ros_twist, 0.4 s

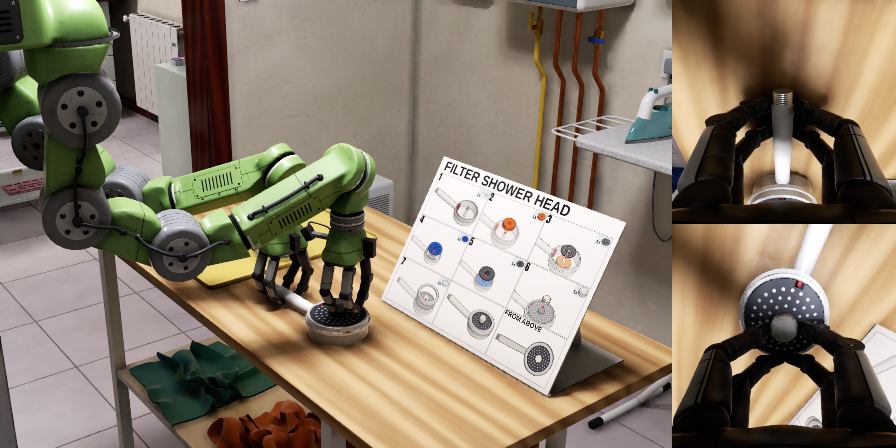R 487 -314 61, 0 0 -100, 90 45 0, 23, tips 19 -19 146, 18 20 146, -18 7 142, -18 -5 142. L 468 -133 16, 0 0 -100, 100 5 0, 17, tips 18 15 146, 18 -19 146, -18 -18 146, -18 16 146. Base. Camera -371 -1481 806, 54 75 -38, 81 -58 0

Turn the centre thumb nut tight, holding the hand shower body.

right_twist: {linear: {x: -0.037, y: 0.004, z: -0.001}, angular: {x: 0.00, y: -0.01, z: -2.12}}
right_gripper: {position: 0.008}
right_thumb: {thumb_x: -0.001, thumb_y: 0.002, thumb_z: 0.000}
right_index: {index_x: 0.000, index_y: -0.003, index_z: -0.001}
right_middle: {middle_x: 0.000, middle_y: -0.005, middle_z: -0.002}
right_ring: {ring_x: 0.000, ring_y: 0.003, ring_z: -0.002}
left_twist: {linear: {x: 0.000, y: 0.000, z: 0.000}, angular: {x: 0.00, y: 0.00, z: 0.00}}
left_gripper: {position: 0.003}
left_thumb: {thumb_x: 0.000, thumb_y: 0.000, thumb_z: 0.000}
left_index: {index_x: 0.000, index_y: 0.000, index_z: 0.000}
left_middle: {middle_x: 0.000, middle_y: 0.000, middle_z: 0.000}
left_ring: {ring_x: 0.000, ring_y: 0.000, ring_z: 0.000}
cmd_vel: {linear: {x: 0.000, y: 0.000}, angular: {z: 0.000}}
